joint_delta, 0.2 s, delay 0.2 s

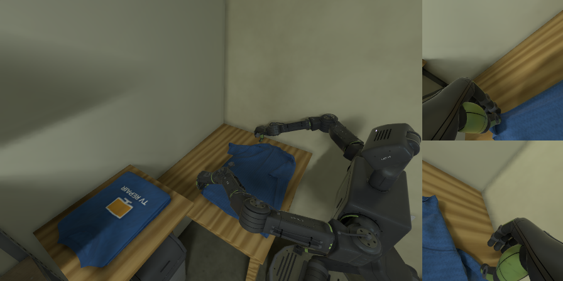R joints 94 54 -105 88 40 -70 82, 618 -410 888, 15 -21 -97, 80 -54 25, 32, tips 16 23 124, 21 70 125, 4 71 126, -13 71 121, -27 73 109. L joints 99 22 -118 70 57 -43 73, 699 131 873, 20 0 -98, -98 -1 -20, 0, tips 15 -39 125, 21 -52 126, 2 -49 126, -13 -47 121, -28 -49 109. Torso joints 343. Base. Camera 230 714 1745, 46 -65 -60, -83 -56 -2

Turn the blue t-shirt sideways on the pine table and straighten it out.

R485449510396549662375500t500500500i500500500m500500500r500499500l500500500 L500500500501500500500500t504467483i499520491m503509495r500500500l500499500 B500500500
